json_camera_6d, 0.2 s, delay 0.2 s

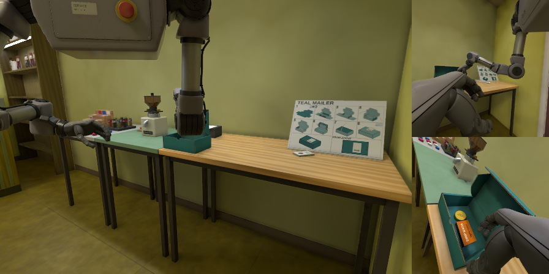R -69 -38 1140, 2 98 21, -3 -21 98, 61, tips 15 9 124, 24 85 125, 5 85 125, -11 40 66, -27 38 59. L -407 12 813, 74 65 -19, -63 57 -52, 48, tips 15 -16 124, 23 -79 125, 5 -78 125, -14 -79 122, -35 -79 109. Base. Camera 1110, -2 -98 -21
{"right": {"position": [-0.069, -0.038, 1.140], "rotation": [-0.999, 0.027, -0.027, -0.032, -0.214, 0.976], "gripper": 0.061, "thumb": [0.015, 0.009, 0.124], "index": [0.024, 0.085, 0.125], "middle": [0.005, 0.085, 0.125], "ring": [-0.011, 0.040, 0.066], "little": [-0.027, 0.038, 0.059]}, "left": {"position": [-0.407, 0.012, 0.813], "rotation": [0.231, -0.503, -0.833, -0.632, 0.573, -0.522], "gripper": 0.048, "thumb": [0.015, -0.016, 0.124], "index": [0.023, -0.079, 0.125], "middle": [0.005, -0.078, 0.125], "ring": [-0.014, -0.079, 0.122], "little": [-0.035, -0.079, 0.109]}, "base": [0.000, 0.000, 0.000]}

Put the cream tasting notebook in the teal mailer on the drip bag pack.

{"right": {"position": [-0.068, -0.038, 1.140], "rotation": [-0.999, 0.028, -0.026, -0.032, -0.214, 0.976], "gripper": 0.061, "thumb": [0.015, 0.009, 0.124], "index": [0.024, 0.085, 0.125], "middle": [0.005, 0.085, 0.125], "ring": [-0.011, 0.040, 0.066], "little": [-0.027, 0.038, 0.059]}, "left": {"position": [-0.406, 0.012, 0.813], "rotation": [0.231, -0.503, -0.833, -0.631, 0.574, -0.521], "gripper": 0.048, "thumb": [0.015, -0.015, 0.124], "index": [0.023, -0.079, 0.125], "middle": [0.005, -0.079, 0.125], "ring": [-0.014, -0.079, 0.122], "little": [-0.035, -0.079, 0.109]}, "base": [0.000, -0.007, -0.015]}
